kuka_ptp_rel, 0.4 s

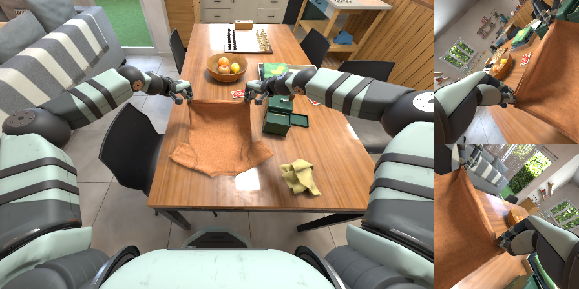R joints 116 32 53 80 21 -6 -58, 666 -129 885, 18 18 -97, 85 46 24, 0, tips 12 35 104, 18 42 105, 3 41 106, -11 39 102. L joints 102 35 79 76 37 -1 -72, 669 119 883, 17 -18 -97, -85 47 -24, 0, tips 13 -36 105, 19 -45 106, 3 -39 105, -10 -38 102. Torso joints 599. Base. Head 0 55. Camera 127 0 1321, 57 0 -82, 0 -100 0

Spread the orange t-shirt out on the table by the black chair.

R: PTP_REL {A1 -3.83, A2 -4.46, A3 -1.47, A4 -7.37, A5 0.17, A6 -4.00, A7 -0.07}
L: PTP_REL {A1 -1.73, A2 -5.37, A3 -2.78, A4 -8.26, A5 0.60, A6 -3.54, A7 -1.22}
